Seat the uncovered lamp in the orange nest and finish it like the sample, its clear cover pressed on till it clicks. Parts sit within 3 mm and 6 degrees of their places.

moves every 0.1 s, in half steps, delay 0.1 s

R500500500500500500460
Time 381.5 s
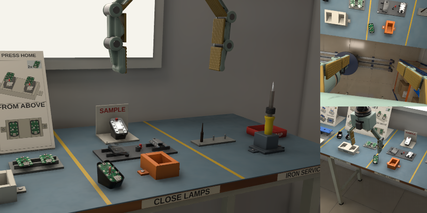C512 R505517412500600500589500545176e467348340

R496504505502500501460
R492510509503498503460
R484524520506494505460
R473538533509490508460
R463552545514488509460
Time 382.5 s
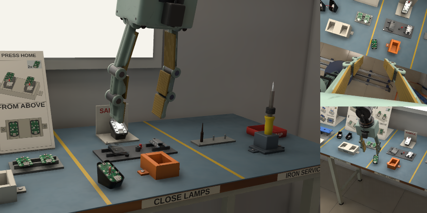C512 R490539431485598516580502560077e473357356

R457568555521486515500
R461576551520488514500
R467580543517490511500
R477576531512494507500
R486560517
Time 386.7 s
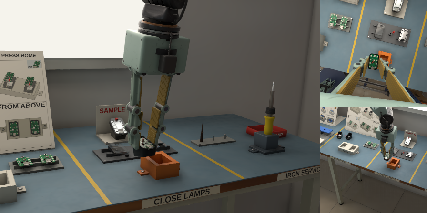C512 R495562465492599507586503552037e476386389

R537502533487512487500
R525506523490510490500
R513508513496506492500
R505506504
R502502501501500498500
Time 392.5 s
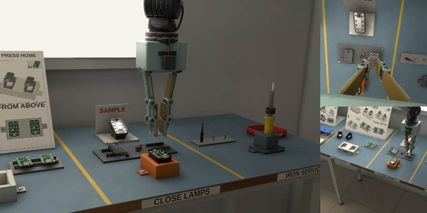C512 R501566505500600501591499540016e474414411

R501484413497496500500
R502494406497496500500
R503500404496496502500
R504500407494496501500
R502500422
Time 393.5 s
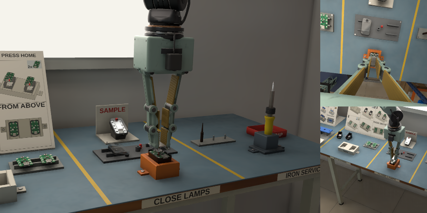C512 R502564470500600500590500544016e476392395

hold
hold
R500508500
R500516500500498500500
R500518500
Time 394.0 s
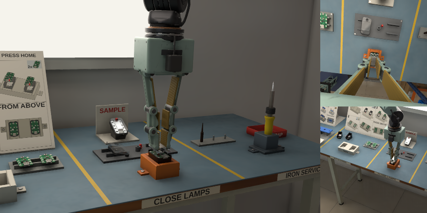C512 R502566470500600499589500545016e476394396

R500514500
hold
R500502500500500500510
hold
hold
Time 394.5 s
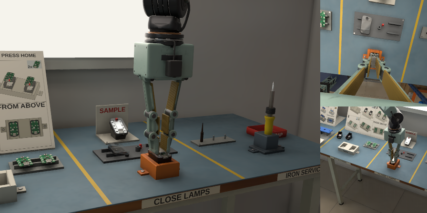C512 R502568470500600500589500545016e476395397

hold
hold
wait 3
R499492502
R499484504502502501500
R493478518504506501500
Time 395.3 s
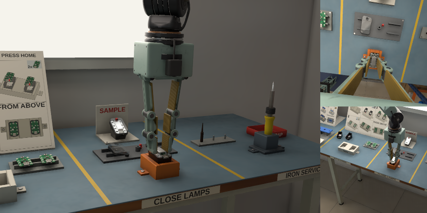C512 R502567470500600500589500545027e476394397

R488478534506510502490
R478486555509516502500
R475496572512520505500
R467502584515522504500
R466502589515524504500
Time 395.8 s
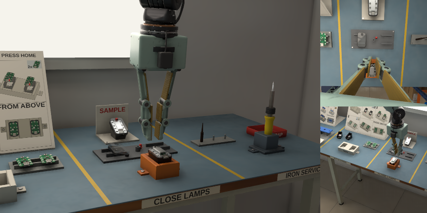C512 R497563484498600507595500532017e474395398

R466508589516526505500
R470518584517524504500
R477530566516516503500
R483540543510510503500
R494536523
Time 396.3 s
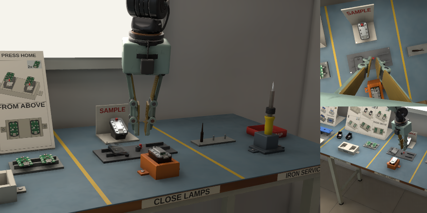C512 R489568505498598518599500513017e469403405

R497526510
R499512502
R500504500503500500500
hold
hold
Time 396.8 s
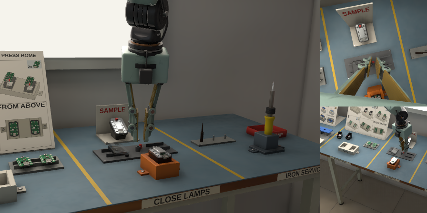C512 R489573507497598520599500512017e469408408

R499510502
R497518503
R499520504
R500516503
hold
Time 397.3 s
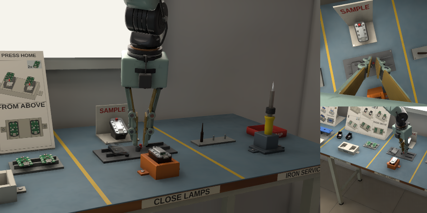C512 R489576508497598520599501512017e470410410

hold
hold
R500500500501500498490
hold
R500500500500500500500
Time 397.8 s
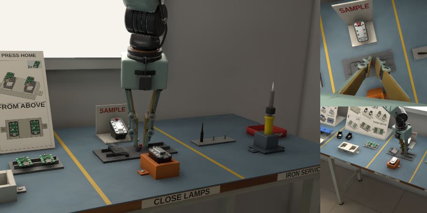C512 R489577508498598521599500512016e470410410

R500500500
hold
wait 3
R500490500
R500476500
R502454494
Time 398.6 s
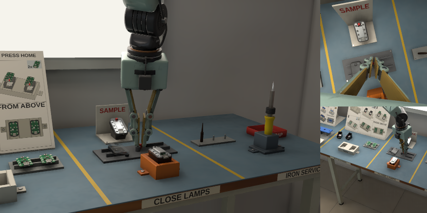C512 R489575508498598521599500512007e469408409

R505442484500498500500
R514444460500496500500
R522456435499494502500
R530478416499492502500
R533492406497490500500
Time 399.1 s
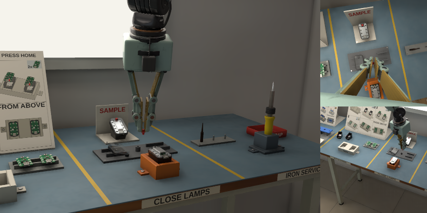C512 R491563499497598521599500514007e470397401

R530502413497490500500
R525502428497492500500
R516506451
R510506472
R503506487496498499500
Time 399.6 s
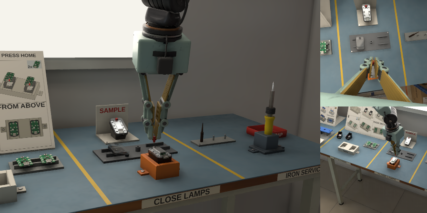C512 R499562479496597522598500521007e477388391

hold
hold
hold
R500508500
R499514502
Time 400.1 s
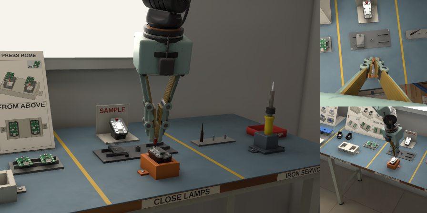C512 R499563477496598520598500522007e477388391

R500516503
R500512500
hold
R500502500500500500508
hold
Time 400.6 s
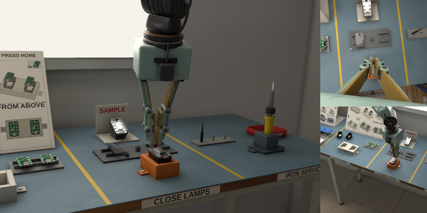C512 R499566477496598520598500522007e477390392

R500500500
hold
hold
hold
R500490500
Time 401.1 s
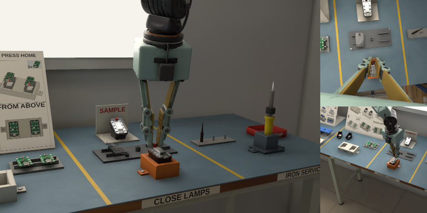C512 R499566477496598520598500522015e477390392

R499478502499500502500
R488474511495496503500
R477480525491492505539
R460492542485488509500
R448498553480484512500
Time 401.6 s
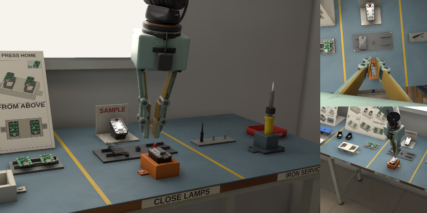C512 R494561482491599513596505527025e475391395

R442502561476480514500
R439504561476480514500
R449508549481484513500
R458516535487488510500
R473536517495494506500
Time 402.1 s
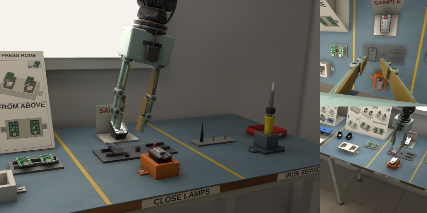C512 R481561495481598492590521539054e471408408

R481552505499498504500
R490548497
R494530498
R497514497
R498504499503500500500
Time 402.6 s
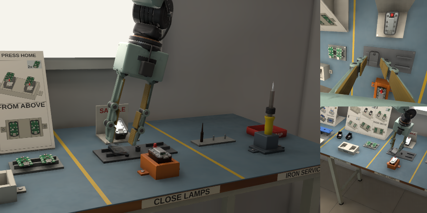C512 R477572496479597489589524540054e471418414

hold
R500500500
hold
hold
R498510499500500500496
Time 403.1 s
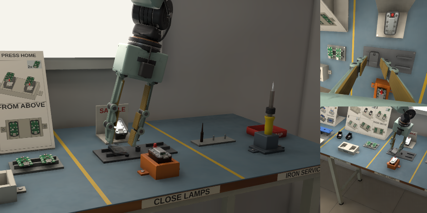C512 R477572496479597490589523540054e470418414

R497520497
R494524498
R496516499
R498508499
hold
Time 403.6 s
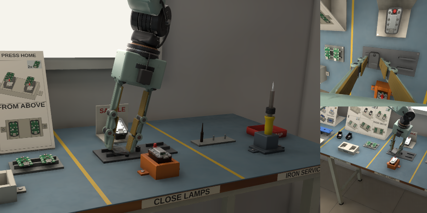C512 R476576496479597490589523540050e470420415

R500500500
R499500502500500500482
hold
hold
hold
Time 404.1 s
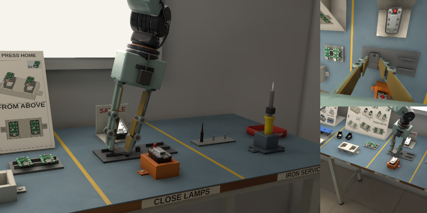C512 R476576496479597490589523540041e470420415

hold
hold
R503492500
R506480502
R510460503
R516446500
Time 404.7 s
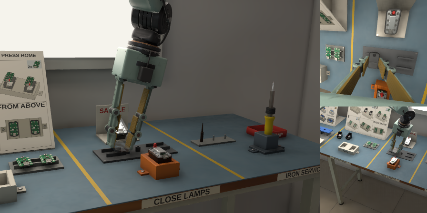C512 R477572496479597490589523540040e471417414

R527440486501500496500
R541446472504498493500
R553462451505496488500
R562484434505498484500
R562496427507498482500
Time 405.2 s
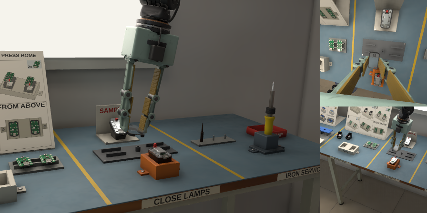C512 R487561488485599494589516542040e472405406

R561498429505496481500
R553502438503496484500
R541506450500498487500
R525508469500498490500
R514510483
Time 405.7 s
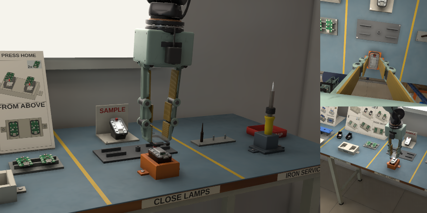C512 R501561471498600500590502545040e476391395

R505508494498500496500
R501504498
hold
hold
R500508500
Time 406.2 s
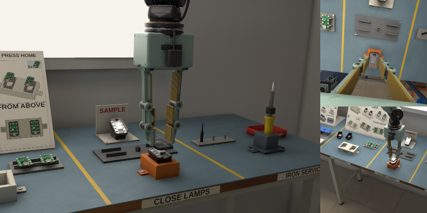C512 R502562470500600500589500545040e475391394

R500516500
R500522500
R500520500
R502518501
R502516501
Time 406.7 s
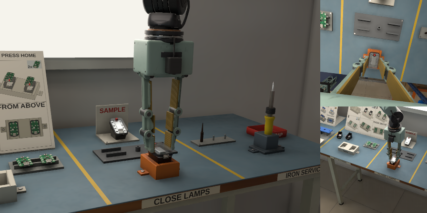C512 R502567470500600500589500545040e476394397

R500516500
R500522500
R500530500
R500534500500500500500
R500534500
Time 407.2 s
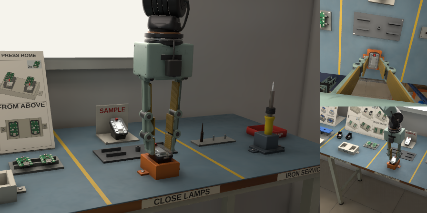C512 R502568470500600500589500545040e476395397

R500532500
R500522500
R500510500
R500502500
R500494500
R500492500
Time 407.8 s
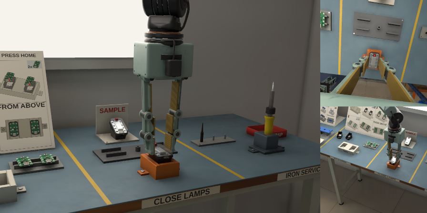C512 R502568470500600500589500545040e476394396

hold
hold
hold
hold
R500504500
R500508500
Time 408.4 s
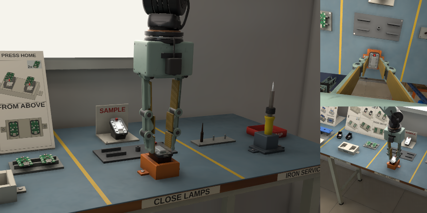C512 R502567470500600500589500545040e476394396

hold
R500502500500500500511
hold
hold
hold
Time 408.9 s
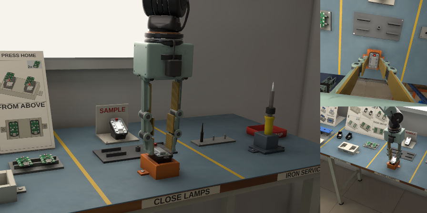C512 R502568470500600500589500545052e476394397

hold
R500492500
R500482500
R498466499
R500450500500500500523
R500434500
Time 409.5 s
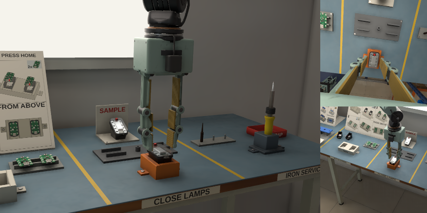C512 R502562470500600500589499545052e475390393

R500426500
R500430500
R500442500
R500464500
R500478503
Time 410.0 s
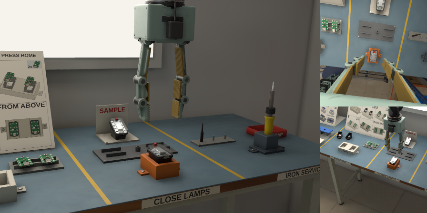C512 R502546470501600501589499545075e473382387

hold
R500498500
hold
hold
hold
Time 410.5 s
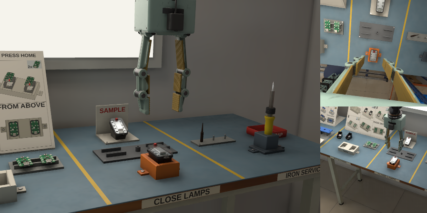C512 R502543470500600500589500545075e472381386

hold
hold
hold
hold
hold
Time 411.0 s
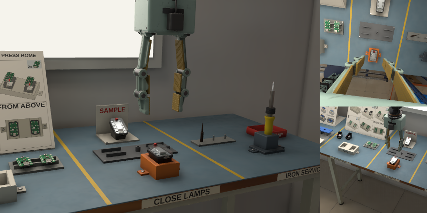C512 R502543470500600500589500545075e472381386

done
